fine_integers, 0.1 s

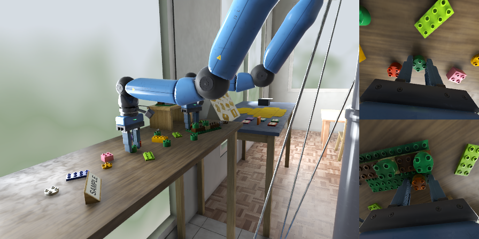R 551 -63 936, 0 0 -100, 25 97 0, 43. L 555 306 931, 0 0 -100, -8 100 0, 31. Base. Camera -88 787 1198, 63 -75 -21, -77 -64 -4
55090,-6289,93584,3883,31135,22,4309,55507,30634,93117,1327,-31371,24,3087,0,0,0

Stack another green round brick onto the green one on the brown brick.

55035,-6401,95848,3883,31133,26,4308,55490,30326,95079,1327,-31379,24,0,17,4,0
